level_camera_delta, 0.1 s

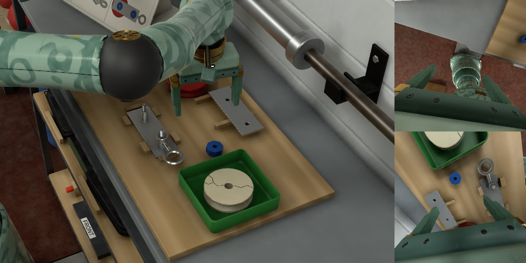R 30 809 980, 2 100 2, -97 3 -25, 105. L -378 707 1252, 0 100 0, 50 0 -86, 110. Camera 909, 1 67 74, 100 -2 0

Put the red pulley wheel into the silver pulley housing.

R487501555501477499500 L500500500500500500500
